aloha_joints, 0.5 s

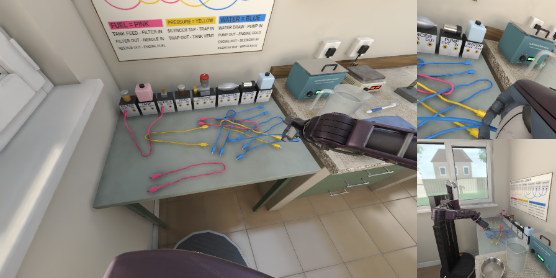R joints 101 56 -112 122 -132 59 -77, 508 -152 126, 8 30 -95, 96 -28 0, 0, tips 15 32 91, 16 45 92, 5 38 52, -9 36 46, -19 36 42. Torso joints 640. Base. Head 14 52. Camera 124 16 534, 60 15 -79, 25 -97 0
[1.767, 0.979, -1.961, 2.126, -2.300, 1.028, -1.345, 0.00, 0.015, 0.032, 0.091, 0.016, 0.045, 0.092, 0.005, 0.038, 0.052, -0.009, 0.036, 0.046, -0.019, 0.036, 0.042, 0.640, 0.000, 0.000, 0.000, 0.252, 0.907]

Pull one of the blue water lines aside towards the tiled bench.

[1.643, 1.006, -2.004, 1.967, -2.394, 0.879, -1.421, 0.00, 0.016, 0.044, 0.085, 0.019, 0.033, 0.084, 0.005, 0.038, 0.053, -0.009, 0.037, 0.047, -0.018, 0.036, 0.042, 0.640, 0.000, 0.000, 0.000, 0.251, 0.907]
